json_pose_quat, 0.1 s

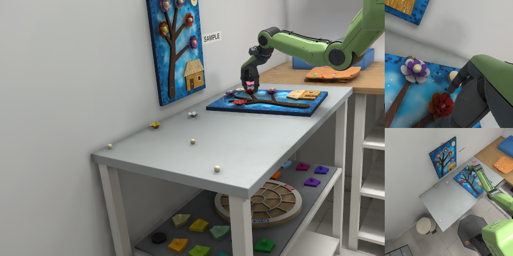R 672 -252 45, 1 0 -100, 97 -26 1, 30, tips 15 15 125, 15 78 126, 7 43 74, -10 40 65. Base. Camera -209 889 379, 70 -64 -32, -70 -71 -10
{"arm": {"position": [0.672, -0.252, 0.045], "rotation": [0.001, 0.792, 0.610, 0.003], "gripper": 0.030, "thumb": [0.015, 0.015, 0.125], "index": [0.015, 0.078, 0.126], "middle": [0.007, 0.043, 0.074], "ring": [-0.010, 0.040, 0.065]}, "base": [0.000, 0.000, 0.000]}

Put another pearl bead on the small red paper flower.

{"arm": {"position": [0.672, -0.252, 0.051], "gripper": 0.031, "ring": [-0.010, 0.040, 0.066]}}
